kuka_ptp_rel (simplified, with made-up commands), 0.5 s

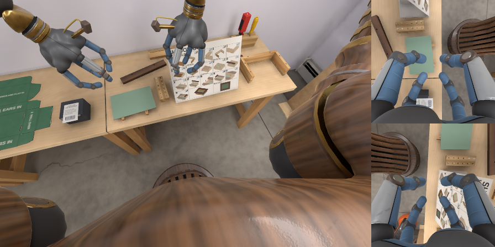R joints 53 109 -86 124 -66 71 -70, 538 -114 329, -2 22 -97, 76 -63 -16, 55, tips 0 -37 179, 38 0 179, 0 38 179, -38 0 179. L joints 60 80 -69 123 103 -94 107, 555 192 333, -1 -37 -93, -72 -64 26, 50, tips 0 35 179, 35 0 179, 0 -35 178, -35 0 179. Torso joints 322. Base. Camera 94 -11 744, 41 -11 -91, -26 -97 0

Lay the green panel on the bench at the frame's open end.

R: PTP_REL {A1 0.02, A2 -0.04, A3 -0.03, A4 -0.04, A5 -0.01, A6 0.01, A7 -0.07}
L: PTP_REL {A1 -0.07, A2 0.01, A3 -0.03, A4 -0.08, A5 -0.02, A6 0.00, A7 -0.02}
L: GRIP(49.7)
SET_base({forward -30.2, left 55.2, turn_left 4.77})
